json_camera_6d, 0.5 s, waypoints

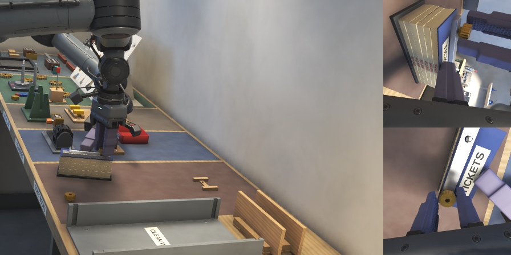R -221 52 1480, -15 95 28, -60 -31 74, 31. L -272 49 1520, -29 54 -79, 6 -82 -58, 0. Base. Camera 577, 15 -95 -28
{"right": {"position": [-0.221, 0.052, 1.480], "rotation": [-0.785, 0.056, -0.617, -0.600, -0.313, 0.736], "gripper": 0.031}, "left": {"position": [-0.272, 0.049, 1.520], "rotation": [0.956, 0.212, -0.202, 0.060, -0.816, -0.575], "gripper": 0.000}, "base": [0.000, 0.000, 0.000]}

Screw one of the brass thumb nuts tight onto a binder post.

{"right": {"position": [-0.222, 0.053, 1.480], "rotation": [-0.398, 0.199, -0.896, -0.905, -0.247, 0.347], "gripper": 0.031}, "left": {"position": [-0.273, 0.051, 1.521], "rotation": [0.956, 0.215, -0.198, 0.061, -0.810, -0.583], "gripper": 0.000}, "base": [0.000, 0.000, 0.000]}
